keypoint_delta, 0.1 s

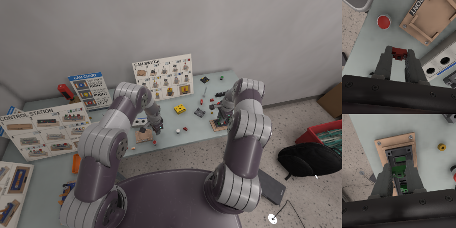R 324 818 522, 1 100 0, -22 0 98, 27. L -91 819 435, 0 100 0, -60 0 80, 27. Base. Camera 894, 0 82 57, 100 0 0

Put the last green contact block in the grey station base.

R500503500493500527505500474 L500500500517500479484500522 B500500500
